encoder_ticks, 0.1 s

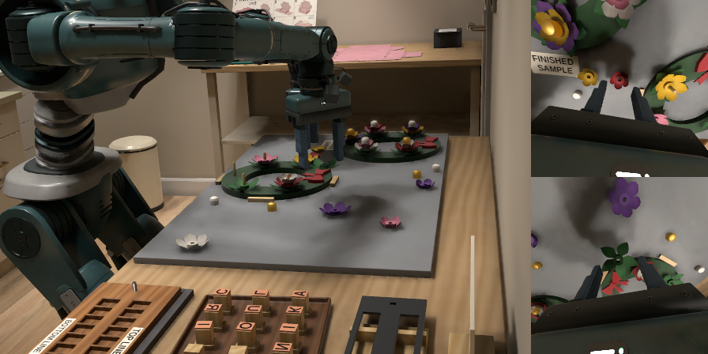R joints 90 15 -100 88 -90 80 -58, 463 -16 88, 0 0 -100, -77 -64 0, 64. L joints 65 57 -77 117 -106 89 -130, 393 232 56, 0 0 -100, -15 -99 0, 44. Torso joints 374. Base. Camera 702 -1291 453, -25 92 -29, 97 24 -7
3072,2223,915,3047,1026,2962,1393,64,2786,2695,1176,3379,846,3060,571,44,374,0,0,2048

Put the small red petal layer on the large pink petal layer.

3071,2207,913,3151,1010,2959,1524,63,2784,2694,1175,3377,842,3058,571,44,374,0,0,2048
